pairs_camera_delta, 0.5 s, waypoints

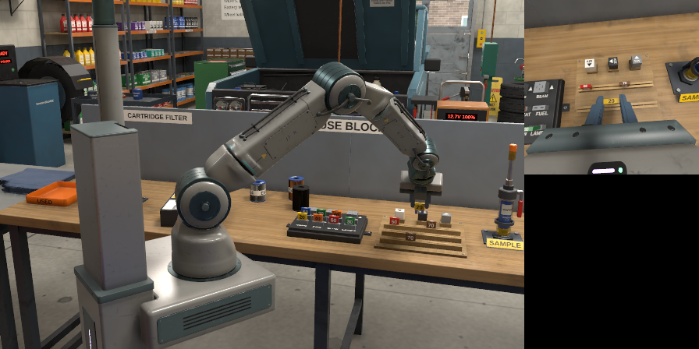R 455 83 1600, 19 61 77, 96 7 -29, 28. Base. Camera 615, 0 -96 -27

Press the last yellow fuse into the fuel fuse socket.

position x=-150 y=-10 z=+52 rotation rx=-0.1 ry=-0.2 rz=+0.2 grip=-28 | base forward=+0 left=+0 turn_left=+0.0
